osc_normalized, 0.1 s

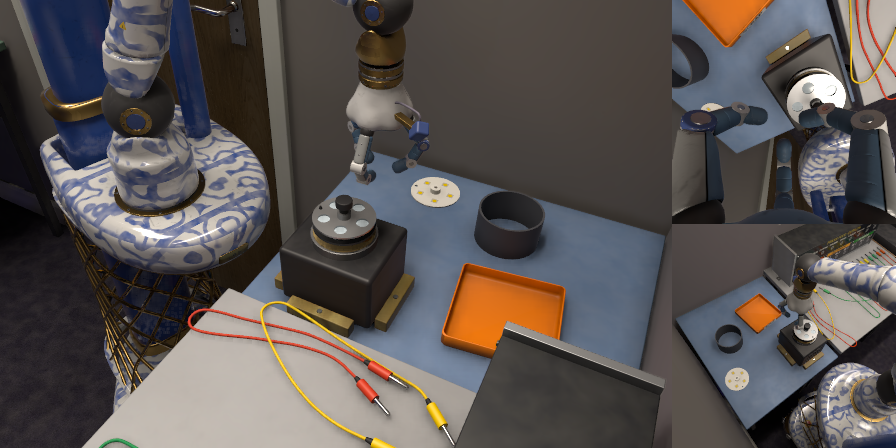R 403 206 991, 0 1 -100, -64 -77 -1, 37, tips 0 -29 135, 23 13 132, -22 13 132. Base. Camera 921 -311 1516, -58 49 -65, 65 76 -1

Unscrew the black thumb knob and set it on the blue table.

[-0.028, -0.087, -0.041, -0.002, -0.004, -0.113, 0.46, 0.000, -0.003, -0.007, 0.031, 0.022, 0.021, -0.033, 0.019, 0.017, 0.000, 0.000, 0.000]
